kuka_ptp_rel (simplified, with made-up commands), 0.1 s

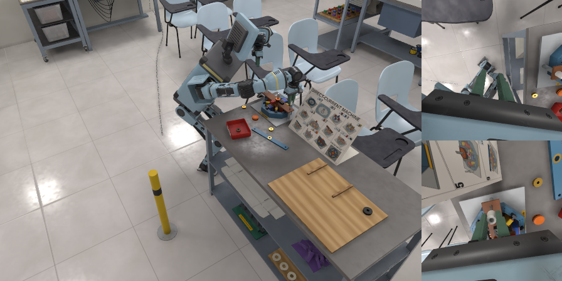R joints 145 11 -95 50 -75 101 74, 654 -114 152, 0 -1 -100, -56 -83 1, 19. L joints 156 56 -76 135 130 -103 119, 310 218 184, 1 0 -100, 53 -85 1, 25. Torso joints 253. Base. Camera 956 -1867 1395, -34 66 -67, 91 42 -4

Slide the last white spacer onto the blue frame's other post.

R: PTP_REL {A1 -0.36, A2 0.31, A3 -0.08, A4 0.71, A5 -0.15, A6 -0.46, A7 0.33}
R: GRIP(8.7)
